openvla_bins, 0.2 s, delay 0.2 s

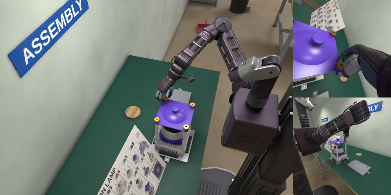R 88 3 1157, 4 67 75, -86 40 -31, 31, tips 12 17 104, 20 61 105, 5 61 105, -9 33 55, -18 33 50. Base. Camera 1124, -3 -67 -74

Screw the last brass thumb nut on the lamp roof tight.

128 127 128 125 74 68 75 128 131 128 128 125 128 128 125 128 128 128 128 128 128 128 128 128 128
